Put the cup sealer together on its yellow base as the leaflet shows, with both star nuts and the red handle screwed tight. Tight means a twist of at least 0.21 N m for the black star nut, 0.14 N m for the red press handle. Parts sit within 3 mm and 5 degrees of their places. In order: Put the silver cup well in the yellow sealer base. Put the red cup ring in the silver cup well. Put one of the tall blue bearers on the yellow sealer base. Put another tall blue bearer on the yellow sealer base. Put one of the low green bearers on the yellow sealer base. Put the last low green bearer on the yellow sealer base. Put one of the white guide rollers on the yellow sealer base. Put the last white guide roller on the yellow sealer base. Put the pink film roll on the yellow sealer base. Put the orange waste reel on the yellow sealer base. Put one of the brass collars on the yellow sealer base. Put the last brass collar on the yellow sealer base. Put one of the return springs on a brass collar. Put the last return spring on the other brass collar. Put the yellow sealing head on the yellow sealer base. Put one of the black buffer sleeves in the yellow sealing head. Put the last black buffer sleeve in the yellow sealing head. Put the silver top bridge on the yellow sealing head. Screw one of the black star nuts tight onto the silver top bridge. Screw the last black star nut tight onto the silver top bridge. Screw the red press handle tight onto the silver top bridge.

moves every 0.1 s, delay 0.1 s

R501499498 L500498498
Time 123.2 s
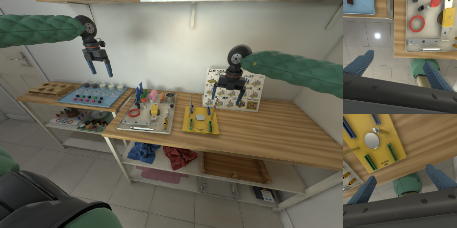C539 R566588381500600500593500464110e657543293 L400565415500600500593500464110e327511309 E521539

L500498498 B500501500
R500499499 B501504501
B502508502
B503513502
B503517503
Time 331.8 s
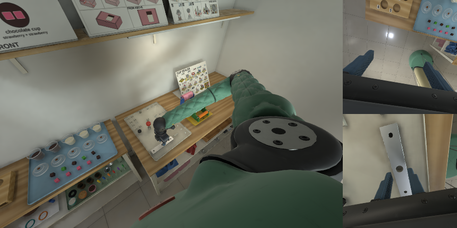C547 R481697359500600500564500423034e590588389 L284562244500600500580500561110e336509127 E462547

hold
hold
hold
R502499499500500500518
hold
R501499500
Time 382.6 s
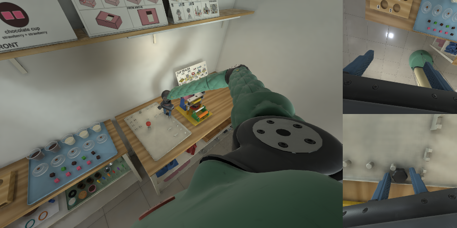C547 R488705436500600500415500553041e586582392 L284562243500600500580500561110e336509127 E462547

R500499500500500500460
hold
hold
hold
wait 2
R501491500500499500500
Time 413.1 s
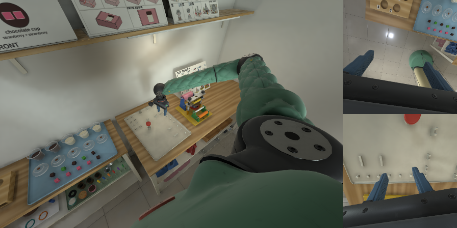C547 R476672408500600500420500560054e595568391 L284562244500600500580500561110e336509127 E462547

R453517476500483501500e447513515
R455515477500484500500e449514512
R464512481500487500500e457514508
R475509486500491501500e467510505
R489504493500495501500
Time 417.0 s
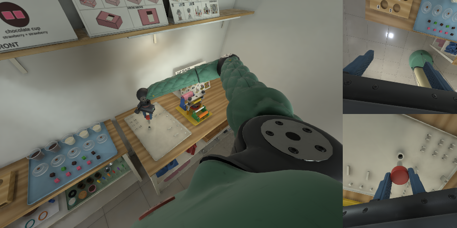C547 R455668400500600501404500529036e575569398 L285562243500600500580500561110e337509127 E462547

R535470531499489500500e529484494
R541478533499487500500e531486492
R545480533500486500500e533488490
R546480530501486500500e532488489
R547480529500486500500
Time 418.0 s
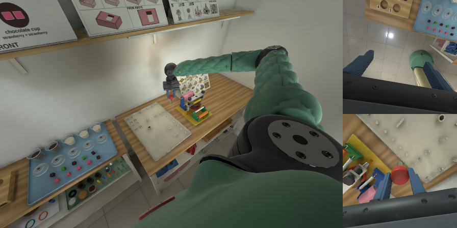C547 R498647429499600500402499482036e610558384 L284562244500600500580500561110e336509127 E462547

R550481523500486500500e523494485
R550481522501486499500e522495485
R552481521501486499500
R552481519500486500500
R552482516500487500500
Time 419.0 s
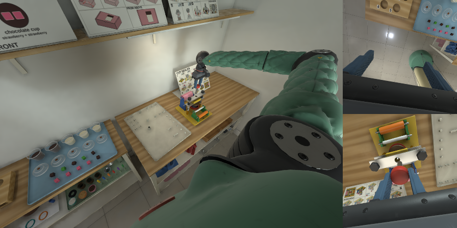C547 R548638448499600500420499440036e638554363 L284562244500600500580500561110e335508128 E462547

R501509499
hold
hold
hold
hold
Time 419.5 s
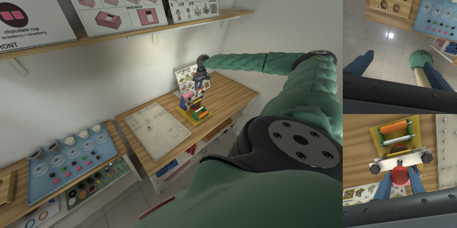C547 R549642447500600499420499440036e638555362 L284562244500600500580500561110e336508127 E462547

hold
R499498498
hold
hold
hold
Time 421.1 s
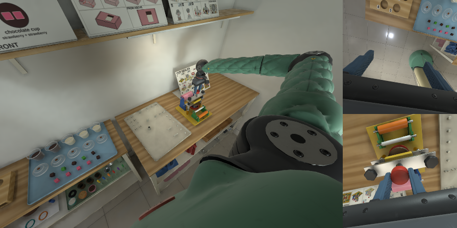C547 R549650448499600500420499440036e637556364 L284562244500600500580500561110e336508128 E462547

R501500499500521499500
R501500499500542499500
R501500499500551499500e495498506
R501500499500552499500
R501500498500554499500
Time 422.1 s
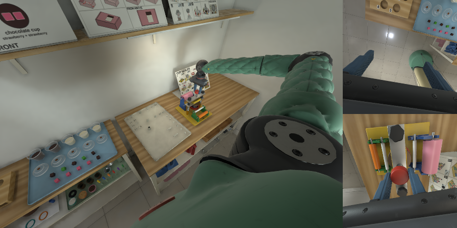C547 R549651448499600500436499577036e637556364 L284562244500600500580500561110e335509128 E462547

R500499498499552500500
R500499498499551500500
R500499498499552500500e494498506 Le499494507
R500499498499549500500
R500499498499534500500
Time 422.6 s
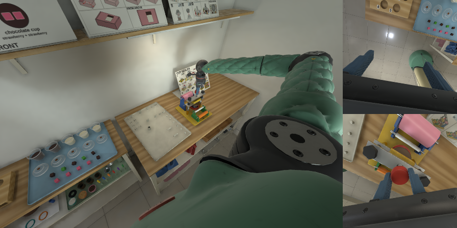C547 R549650448500600501532500595036e636556364 L284562244500600500580500561110e336508128 E462547

hold
hold
hold
R500499498499500500515
hold
hold
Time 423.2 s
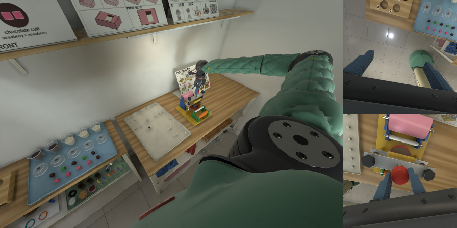C547 R549650447500600500543499590036e636556364 L284562244500600500580500561110e336508127 E462547

hold
hold
R501498499
R501498499500488500500
R501498499500467500500
R500498499500452501500
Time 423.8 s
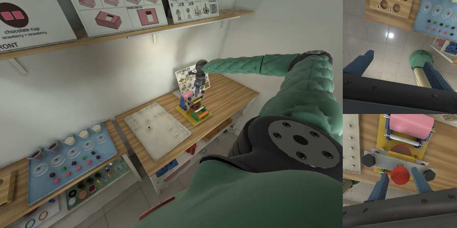C547 R549650447500600500538500593051e636556364 L284562244500600500580500561110e336508127 E462547

R500498500500448501500
R500498500501447500500
R501499499501447500500
R500498498500446500500
R500498499500446500500
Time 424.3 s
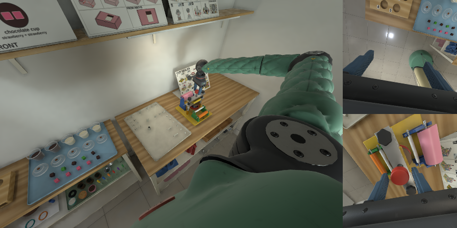C547 R549650447500600500440500580051e636556364 L284562244500600500580500561110e336508127 E462547

R500499499500446500500e496499505
R501499499500446500500
R500498499500446500500
R501499498500445500500
R500498499500446501500
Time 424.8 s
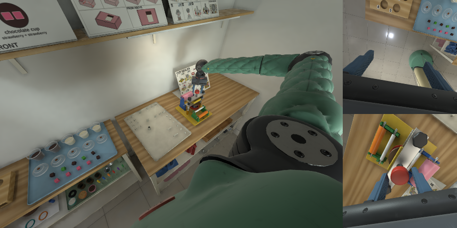C547 R549651447500600499400500504051e636556364 L284562244500600500580500561110e336508127 E462547

R500498499500447501500
R500498499500446501500e496498505
R501498499501447500500
R501498499501447500500
R501499498500447500500
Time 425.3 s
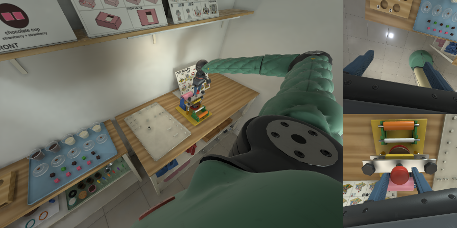C547 R549651448500600500443500418051e636556364 L284562244500600500580500561110e336508127 E462547

R500498499500447500500
R500498499500447500500
R500499499500446500500
R500498499500447500500
R500498499500446500500e495499506
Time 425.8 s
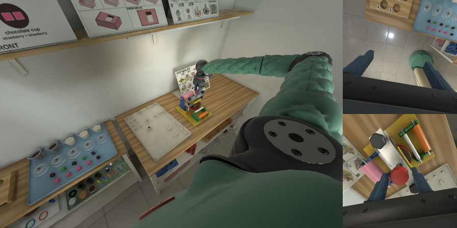C547 R549651447500600500546500411051e636557364 L284562244500600500580500561110e336508127 E462547

R501499499500447500500
R500498499500446501500
R501499498500446500500
R501498499500446500500
R501498499500446500500
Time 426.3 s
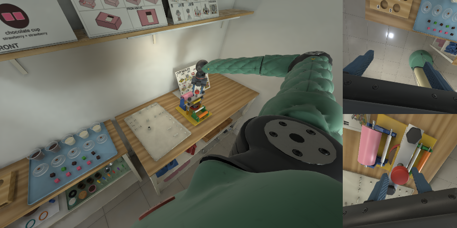C547 R549651447500600500598500478051e636556364 L284563244500600500580500561110e336508127 E462547

R500498499500458500500
R500499499500479500500
hold
hold
hold
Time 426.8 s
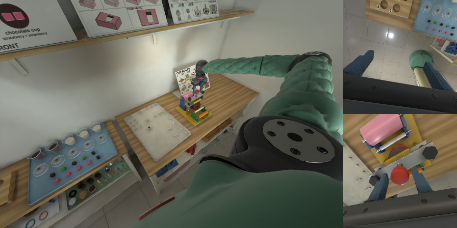C547 R549651447500600500593500536051e636557364 L284563244500600500580500561110e336508127 E462547

R500498498500500500460
R500498499500500500460
R501498499500500500460
R501498499500500500460
R500499498500500500490
R500499499500500500490
R500499499500512500490
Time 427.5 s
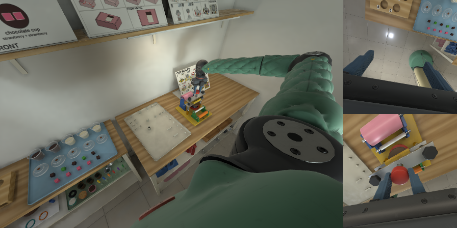C547 R549651447500600499593500536036e636557364 L284563244500600500580500561110e336508127 E462547

R500499499500533500500e496499505
R500499498500548500500
R500499499500553500500
R501499499500554500500
R501499498500554500500
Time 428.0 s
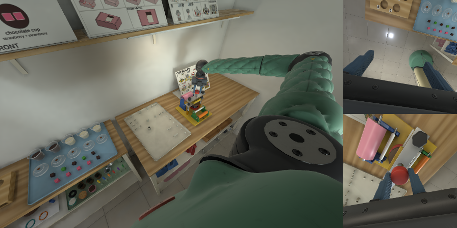C547 R549651447500600500597500477036e636557364 L284563244500600500580500561110e336508127 E462547

R500499498500554499500
R500499499500554499500
R500499499500553500500e494498505 Le499494507
R501499498500554500500
R501499498500556500500
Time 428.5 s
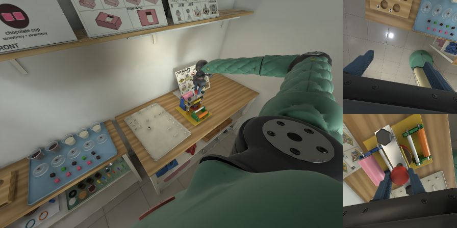C547 R549651448500600500536500407036e636556364 L284562244500600500580500561110e336508127 E462547

R501499499499555500500
R500499499499554500500
R500499498500554500500
R501499498500554500500
R501499499499554501500
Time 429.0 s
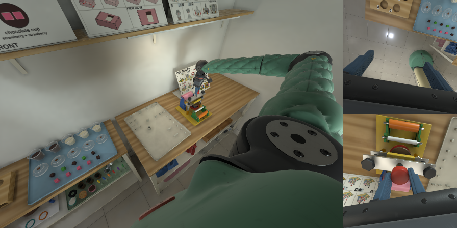C547 R549651447500600500440500420036e636556364 L284562244500600500580500561110e336508127 E462547

R500499499499554500500
R500499499500554500500e495499506
R500499499500553500500
R500499499500553500500
R500499499500555500500
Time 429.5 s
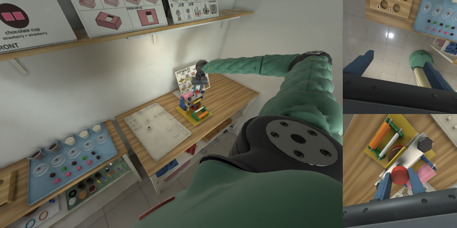C547 R549651447500600500401500514036e636556364 L284562244500600500580500561110e336508128 E462547

R500499499500555500500
R501499498500555500500
R501499498500554500500
R500499499500554500500e495499506
R500499499500553500500
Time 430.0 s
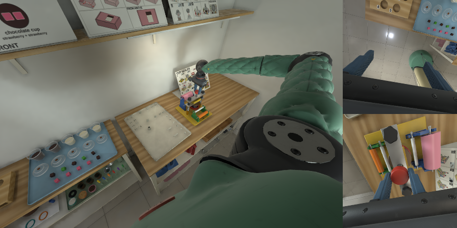C547 R549651447500600500450500587036e637557364 L284562244500600500580500561110e336508127 E462547

R500499499500554500500
R501499498500554500500
R500499498500541500500
R500499499500522500500
hold
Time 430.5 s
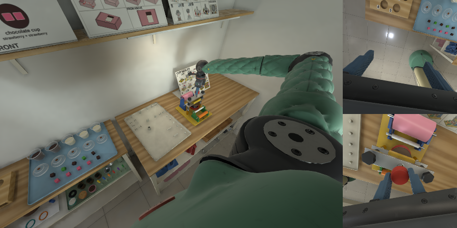C547 R549651447500600500542500591036e636557364 L284563244500600500580500561110e336508127 E462547

hold
R500499498500500500515
hold
hold
hold
R501498499500496500500
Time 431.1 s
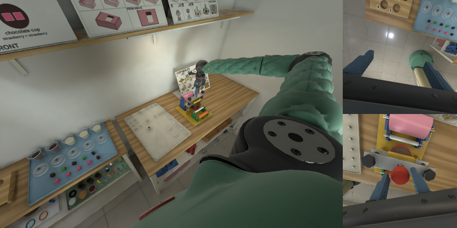C547 R549651447500600500543500590051e636557364 L284563244500600500580500561110e336508127 E462547

R501498499500478500500
R501498499500459500500
R500499499500449500500
R500499499500446500500
R500498499500445500500e495499506
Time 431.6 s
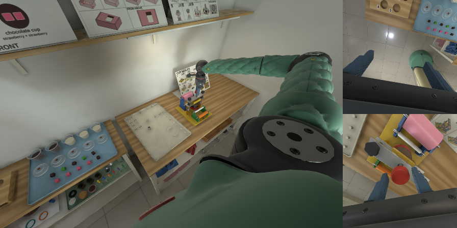C547 R549651447500600499485501599051e636557364 L284563244500600500580500561110e336508127 E462547

R500498499500446500500
R500497500501447501500
R501499499500447501500
R501498499500447500500
R500499499501446500500
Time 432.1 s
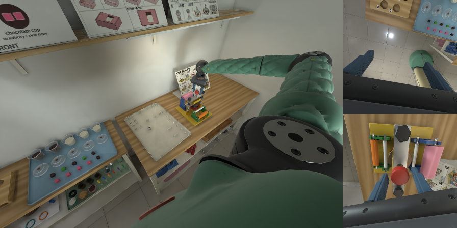C547 R549651447500600499414500551051e636557364 L284563244500600500580500561110e336508127 E462547

R500499499501446500500
R500498499500446500500e495498505 Le499494507
R500498498500447500500 Le498498506
R500497499500443501500
R501498498500444500500
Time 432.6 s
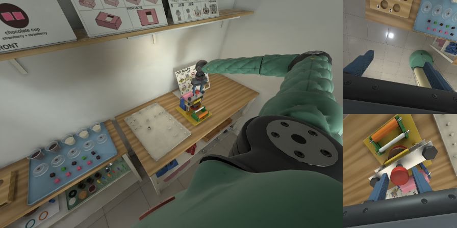C547 R549651447500600500409500458051e636556364 L284562244500600500580500561110e336508127 E462547

R501498499500447500500
R501499499500446500500
R501499499500447500500
R500498499500447501500
R500498499500446501500
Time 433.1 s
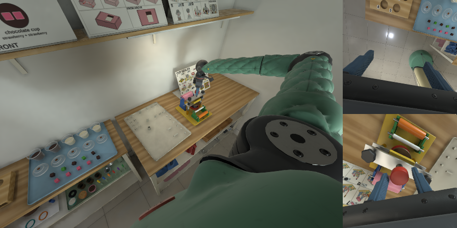C547 R549651447500600500486500401051e636556364 L284562244500600500580500561110e336509127 E462547

R500499499500446500500
R500498499501446500500e495499506
R500498499500447500500
R501498499500447500500
R501499499500447500500
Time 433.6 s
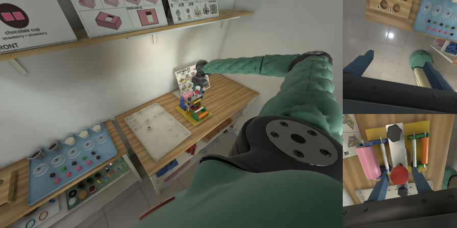C547 R549651447500600500575500434051e636556364 L284562244500600500580500561110e335509127 E462547

R500498499500447501500
R500499499500446500500
R501499499500450500500
R500498499500468500500
hold
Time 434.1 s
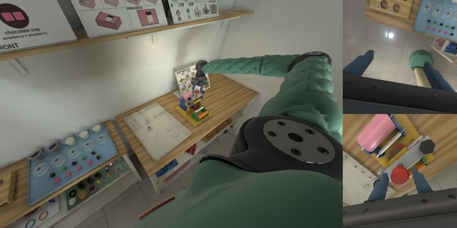C547 R549651447500600499597500525051e636557364 L284562244500600500580500561110e335509127 E462547

R500498499500498500500
hold
hold
R501499498501501500460
R501499498501500500460
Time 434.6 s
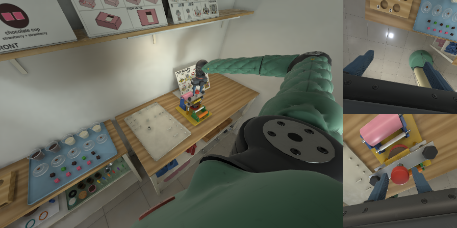C547 R549651447500600499594500534051e636557364 L284562244500600500580500561110e336509127 E462547

R500499499500500500460
R500498499500500500460
R500498499500500500490
R500498499500500500490
R500498499500504500490
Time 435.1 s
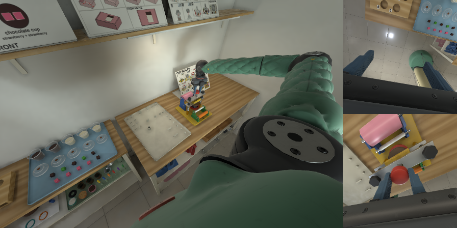C547 R549651447500600500594500534036e636557364 L284562244500600500580500561110e335509127 E462547

R500498499500522500500e495498505 Le499494507
R501498499500542500500
R500498499500552500500
R500498499500553500500
R501498499500554500500
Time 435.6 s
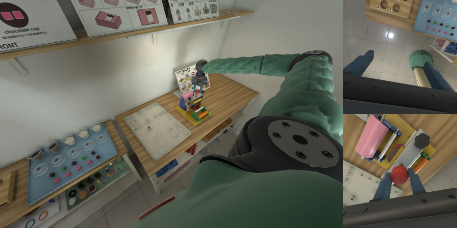C547 R549651447500600500599500485036e636556364 L284562244500600500580500561110e336508127 E462547

R501498499500554500500
R501498498500553500500
R501498499500553500500e496498506
R501498499500553500500
R501498499500554500500
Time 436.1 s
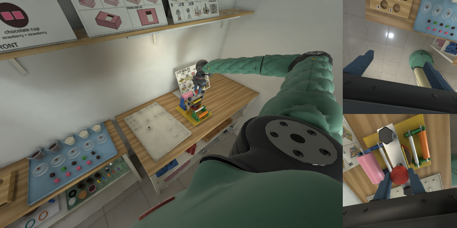C547 R549651447499600500542500409036e637556364 L284562244500600500580500561110e336508127 E462547

R501498498500554499500
R501498498499554500500
R500498498499553500500
R500499498499553500500
R500499498499553500500
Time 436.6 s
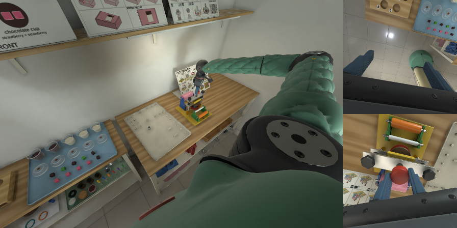C547 R549651447500600501447500415036e637556364 L284562244500600500580500561110e336508127 E462547

R500499498499553500500
R500499499499554500500e495498507
R500499499500553500500
R500499499500554500500
R501499498500553500500
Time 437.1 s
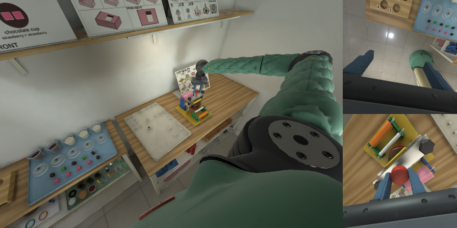C547 R549651448500600500400500506036e636556364 L284562244500600500580500561110e336508127 E462547

R501499498500554500500
R500499498499554499500
R500499498499554499500
R500499498500554499500
R500499498500554500500
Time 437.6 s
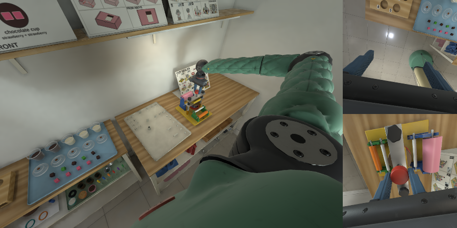C547 R549651447500600500450500586036e636556364 L284562244500600500580500561110e336508127 E462547

R500499498500554500500e495498507
R500499498499553500500
R500499499499550500500
R500499499500532500500
R500499499500513500500
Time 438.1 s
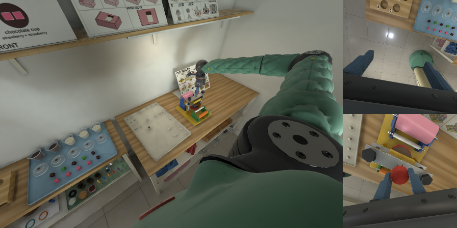C547 R549651447500600500539500592036e636556364 L284562244500600500580500561110e336508128 E462547

hold
hold
R500499499500499501515
hold
R500499499500500500500
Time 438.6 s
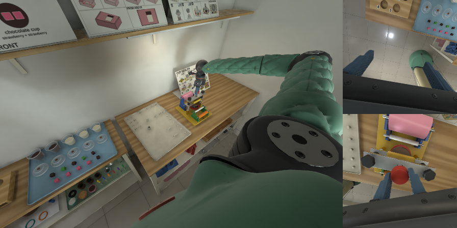C547 R549651448500600500544500590037e636556364 L284562244500600500580500561110e336508128 E462547

hold
R500498499500496500500
R501497499500477500500
R501498498500456500500
R501498498500446500500
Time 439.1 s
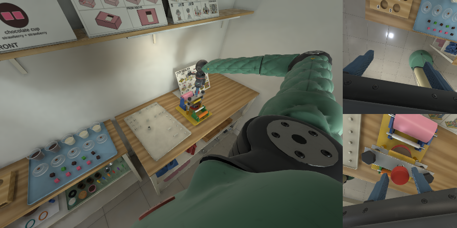C547 R549651447500600500523500597051e636556364 L284562244500600500580500561110e336508127 E462547

R500499499500444501500
R500498500500443501500
R500498499501444500500
R500499499501443500500e496499505
R500498499500444500500
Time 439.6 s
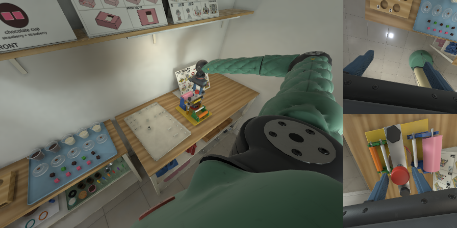C547 R549651447500600500421500561051e636556364 L284562244500600500580500561110e336508127 E462547

R501498499500445500500
R501499498500444500500
R500498499500444501500
R500498499500443500500
R501499499501445500500
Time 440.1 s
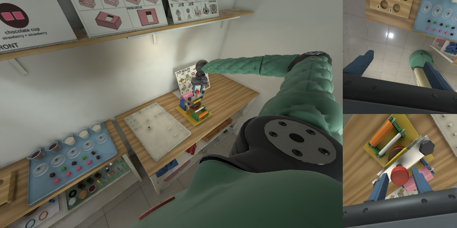C547 R549651447500600499403500474051e636556364 L284562244500600500580500561110e336508127 E462547

R500498499501445501500e496498505
R500498499500445500500
R500497499500444500500
R501499498500444500500
R501499499500444500500
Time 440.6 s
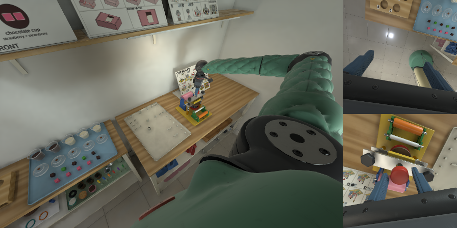C547 R549651447500600500481500402051e636557364 L284563244500600500580500561110e336508127 E462547

R500499499500443500500
R500498499500443500500
R501498499500443500500
R501499499500443501500
R500498499500444501500e495498505 Le499494507
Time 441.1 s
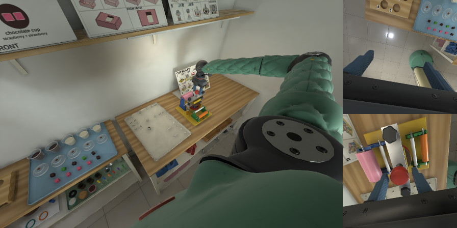C547 R549651447500600500575500434051e636557364 L284563244500600500580500561110e336508127 E462547

R500498498500444500500
R500497499500441500500
R501499499500443500500
R500499499501444500500
R500499499501448500500
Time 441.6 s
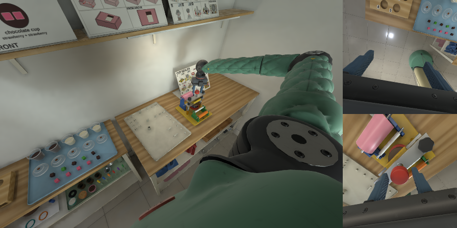C547 R549651447500600500598501520051e636556364 L284562244500600500580500561110e336508127 E462547

R501498499500466500500
hold
hold
R500499499500500500500
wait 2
R500498498500500500460
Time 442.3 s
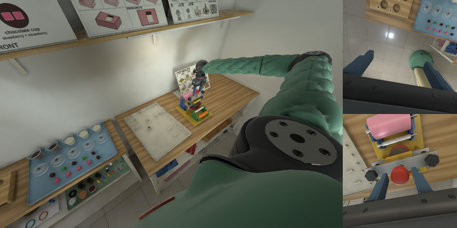C547 R549651447500600500582501557051e636556364 L284562244500600500580500561110e336508127 E462547

R500498498500500500460
R501498499500500500460
hold
hold
hold
